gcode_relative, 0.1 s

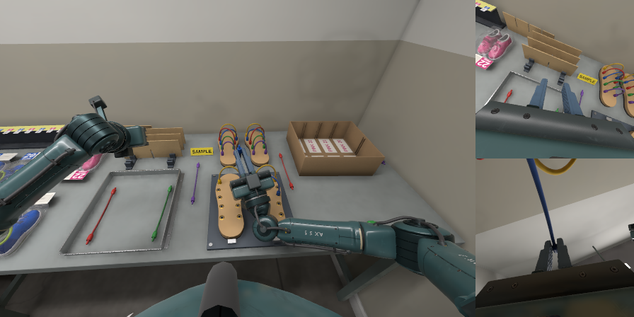R 521 -41 199, 85 25 47, -24 97 -9, 11. L 582 268 214, 76 12 -63, 17 -98 2, 30. Base. Camera 113 -6 539, 75 -5 -66, -7 -100 0

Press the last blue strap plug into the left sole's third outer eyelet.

T1 G91 G1 X-4.3 Y8.1 Z-2.8 A-7.7 B-1.0 C0.3 S0.0
